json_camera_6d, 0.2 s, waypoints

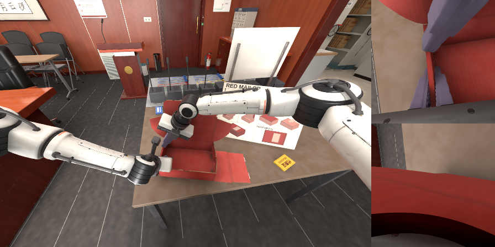R -97 95 570, -43 57 70, 89 39 23, 0. L -106 167 599, 6 15 99, 100 7 -7, 9. Base. Head -4 42. Camera 548, 0 -74 -67
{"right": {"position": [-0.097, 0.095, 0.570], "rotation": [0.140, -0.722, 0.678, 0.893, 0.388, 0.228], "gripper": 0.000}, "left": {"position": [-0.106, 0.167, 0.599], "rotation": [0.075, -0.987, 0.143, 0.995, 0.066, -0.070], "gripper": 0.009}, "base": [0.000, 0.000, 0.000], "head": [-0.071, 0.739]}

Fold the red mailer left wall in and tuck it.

{"right": {"position": [-0.095, 0.102, 0.577], "rotation": [0.126, -0.726, 0.676, 0.896, 0.376, 0.237], "gripper": 0.000}, "left": {"position": [-0.107, 0.173, 0.603], "rotation": [0.072, -0.988, 0.138, 0.995, 0.063, -0.071], "gripper": 0.007}, "base": [0.000, 0.000, 0.000], "head": [-0.071, 0.739]}
